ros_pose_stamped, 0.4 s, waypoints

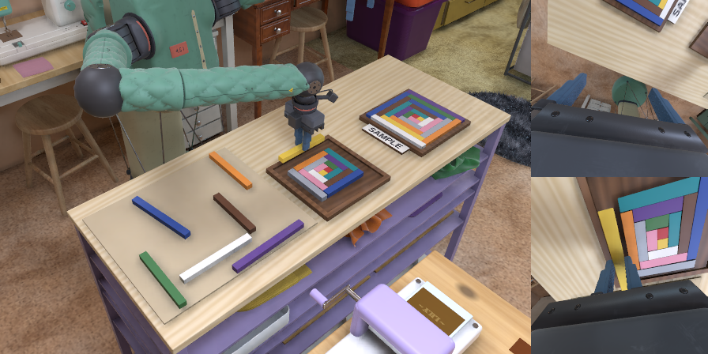R 736 -122 76, 0 0 -100, 98 -19 0, 19. L 630 304 290, 0 0 -100, 0 -100 0, 110. Camera 1384 -1062 983, -47 57 -67, 77 64 0
right_pose: {position: {x: 0.7360, y: -0.1216, z: 0.0756}, orientation: {x: -0.770, y: -0.637, z: 0.002, w: 0.001}}
right_gripper: {position: 0.0193}
left_pose: {position: {x: 0.6296, y: 0.3041, z: 0.2900}, orientation: {x: 1.000, y: 0.001, z: 0.000, w: 0.001}}
left_gripper: {position: 0.1100}

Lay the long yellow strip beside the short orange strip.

right_pose: {position: {x: 0.7438, y: -0.1118, z: 0.0439}, orientation: {x: -0.770, y: -0.638, z: -0.001, w: 0.001}}
right_gripper: {position: 0.0172}
left_pose: {position: {x: 0.6294, y: 0.3037, z: 0.2903}, orientation: {x: 1.000, y: 0.000, z: 0.000, w: 0.001}}
